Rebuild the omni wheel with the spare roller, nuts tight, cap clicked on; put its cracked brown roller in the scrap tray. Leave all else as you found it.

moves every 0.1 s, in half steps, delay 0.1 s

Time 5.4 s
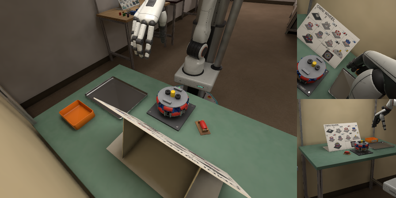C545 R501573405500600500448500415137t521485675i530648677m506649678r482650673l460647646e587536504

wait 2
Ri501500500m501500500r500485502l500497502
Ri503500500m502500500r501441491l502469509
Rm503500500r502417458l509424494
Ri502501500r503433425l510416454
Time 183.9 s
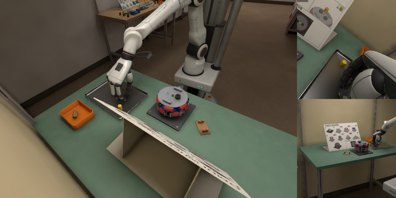C545 R458635392500600500437500422015t522550675i533585677m509586677r486557591l470556582e556540480

R500494502m499491497r500500496l501501496
R500486502i499493498m500492497r500500496l501501497
R502476500t500508498i499496499m500495498r499501496l501501497
R502470500r499501496l500501497
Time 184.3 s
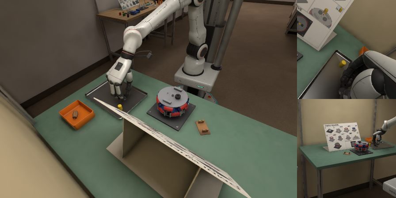C545 R458633392500600500437500422013t522551675i533585677m509585677r486557587l470557578e556540480

R502480502r500501496l500501497
Rr500501496l500501497
hold
Rr499502498l500501498
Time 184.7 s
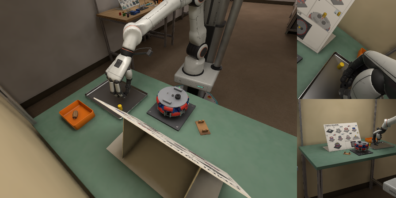C545 R458630392500600500437500422014t522550676i533585678m509585677r486558581l469559574e557540480

R502494500
R502476500500496500500
R506452500500492500500r500502499
R516428496500488500500t500510497i499495498
R528414490500484500500
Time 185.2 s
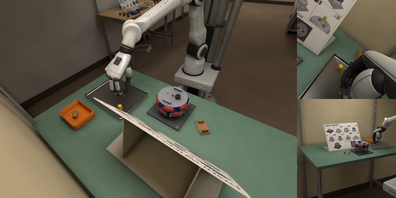C545 R459623392500600500440500420014t522550676i533585677m509585677r486561580l469559573e558539482

R548416483500482500500t500511497i499494498m500493498
R566428477500480498500t501513496i499494498
R580444471500480498500t501515496i499493498m500492497
R588462469500482498500
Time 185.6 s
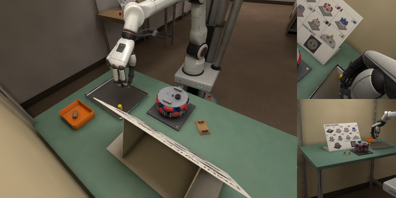C545 R469608388499600500451499413013t521550676i533584677m509585678r486561580l469559572e563538484

R597480468500482498500m500491497
R597490466500482498500t501515495m500491496
R597496466500482498500
R599498466500480498500
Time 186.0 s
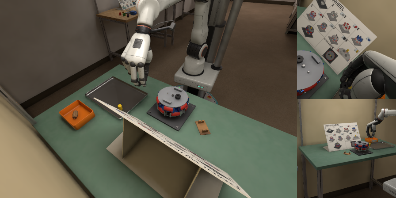C545 R491602380499600500464500407013t521550676i533584677m509585678r486561580l469559572e571536488

R597500466500480498500
R587502467500484498500
R564510477500488498500
R538518489498490498500
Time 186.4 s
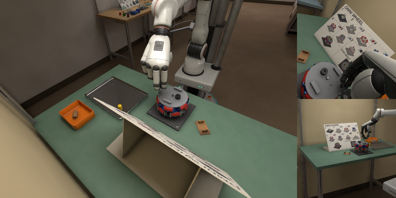C545 R509602373499600500476500403013t521550676i533584677m509584678r486561580l469559572e574536490

R518514496
hold
hold
hold
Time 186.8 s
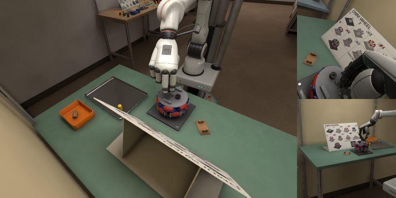C545 R515605371500600500480500402013t521550676i533584677m509584678r486561580l469559572e575536491

hold
R500510504
R500520508
R500518506
